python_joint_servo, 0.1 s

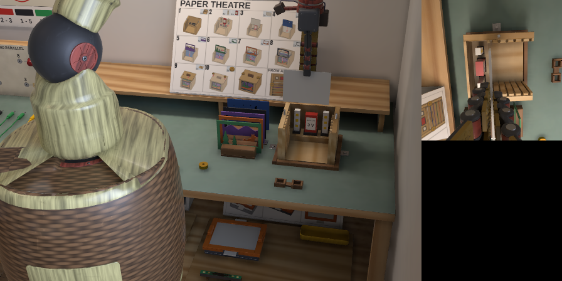R joints 47 38 25 68 0 49 57, 505 -516 1050, 0 0 -100, -97 26 0, 2. Torso joints 399. Base. Camera -913 -274 1708, 85 2 -52, -1 -100 -5
arm.servo_j([0.828, 0.665, 0.434, 1.187, 0.004, 0.854, 1.002])
arm.gripper.move(0.002)
torso.move(0.399)
base.move(0.000, 0.000, 0.000)

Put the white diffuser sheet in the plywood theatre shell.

arm.servo_j([0.843, 0.693, 0.437, 1.169, -0.006, 0.836, 0.992])
arm.gripper.move(0.000)
